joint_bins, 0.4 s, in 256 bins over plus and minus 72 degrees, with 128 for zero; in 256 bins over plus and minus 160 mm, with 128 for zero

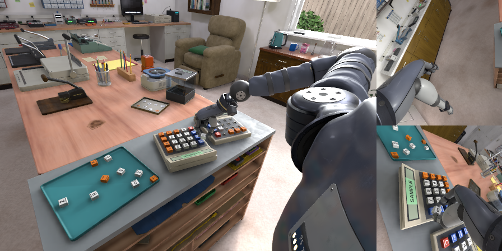R joints 75 125 -101 124 82 -29 3, 290 -522 76, 0 0 -100, 100 -4 0, 7, tips 15 31 124, 15 61 126, 7 45 63, -10 43 56, -22 42 51. L joints 88 51 -61 120 68 -98 61, 503 197 294, 0 0 -100, -100 0 0, 96, tips 15 12 123, 21 -106 124, 4 -106 125, -13 -107 122, -28 -104 102. Torso joints 616. Base. Camera 255 123 534, 13 -83 -55, -98 -19 6

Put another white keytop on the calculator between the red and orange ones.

133 137 123 131 100 122 169 0 128 128 128 128 128 128 128 128 128 128 128 128 128 128 128 128 128 128 128 128 128 128 255 128 128 128 128 128 128 128 128 128 128 128 128 128 128 128 128 128 128 128
